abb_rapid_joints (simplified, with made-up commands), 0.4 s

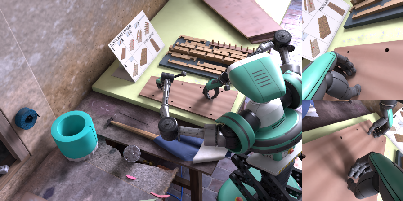R joints 141 43 -109 133 72 -54 60, 463 -4 63, 0 1 -100, 78 63 1, 5, tips 16 41 120, 21 58 122, 4 63 123, -12 71 122, -28 73 109. L joints 111 43 -80 88 72 -64 26, 698 141 66, 0 0 -100, -93 37 0, 30, tips 15 -25 124, 21 -70 125, 4 -70 125, -13 -71 121, -27 -72 109. Torso joints 60. Base. Camera -474 965 1445, 60 -36 -71, -61 -78 -12
T_ROB_R: MoveAbsJ [140.9,43.0,-108.9,132.7,72.3,-53.8,60.1], v10, fine, tool0;
T_ROB_R: g_MoveTo 4.9;
T_ROB_R: Set_thumb [15.9,40.9,119.8];
T_ROB_R: Set_index [20.9,58.3,122.2];
T_ROB_R: Set_middle [4.2,63.4,122.7];
T_ROB_R: Set_ring [-12.4,70.8,121.8];
T_ROB_R: Set_little [-27.9,72.8,109.3];
T_ROB_L: MoveAbsJ [110.6,43.5,-79.9,88.3,72.3,-63.6,25.5], v10, fine, tool0;
T_ROB_L: g_MoveTo 29.7;
T_ROB_L: Set_thumb [15.1,-24.9,124.1];
T_ROB_L: Set_index [20.5,-69.5,124.9];
T_ROB_L: Set_middle [4.3,-69.6,125.2];
T_ROB_L: Set_ring [-13.0,-70.6,121.2];
T_ROB_L: Set_little [-27.1,-72.4,109.0];
Set_torso [60.4];
Set_base [0.0,0.0,0.0];

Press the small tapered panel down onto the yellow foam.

T_ROB_R: MoveAbsJ [140.3,42.8,-109.5,132.6,71.3,-53.5,60.5], v20, fine, tool0;
T_ROB_R: g_MoveTo 35.2;
T_ROB_R: Set_thumb [14.9,22.4,124.4];
T_ROB_R: Set_index [20.8,75.5,126.0];
T_ROB_R: Set_middle [4.2,73.4,126.4];
T_ROB_R: Set_ring [-12.4,71.2,121.8];
T_ROB_R: Set_little [-27.8,72.6,109.3];
T_ROB_L: MoveAbsJ [109.6,43.6,-80.5,88.4,71.6,-62.6,25.8], v30, fine, tool0;
T_ROB_L: g_MoveTo 34.5;
T_ROB_L: Set_thumb [17.7,-19.9,125.1];
T_ROB_L: Set_middle [3.3,-69.5,125.2];
T_ROB_L: Set_ring [-13.0,-71.5,121.2];
T_ROB_L: Set_little [-27.2,-72.7,109.0];
Set_torso [59.3];
